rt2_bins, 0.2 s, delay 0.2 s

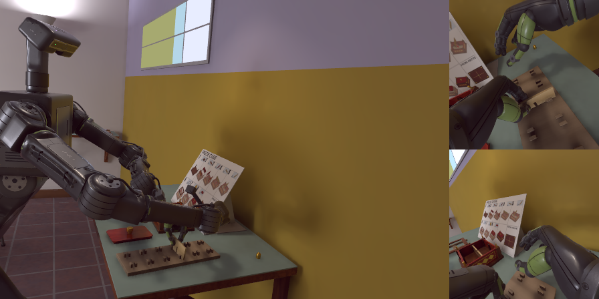R 584 -97 124, -24 77 -59, 79 51 34, 30, tips 15 25 124, 24 70 126, 6 70 126, -10 40 66, -22 39 60. L 487 -116 42, 7 -19 -98, -94 -34 0, 1, tips 15 -39 123, 21 -55 126, 5 -55 124, -10 -41 66, -22 -39 60. Base. Camera 389 -1193 535, 21 97 -15, 98 -20 10

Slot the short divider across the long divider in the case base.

0 128 128 128 128 128 128 175 128 128 128 128 128 128 128 128 128 128 128 128 128 128 128 128 128 131 128 128 128 253 128 128 128 128 128 128 128 128 128 128 128 128 128 128 128 128 128 128
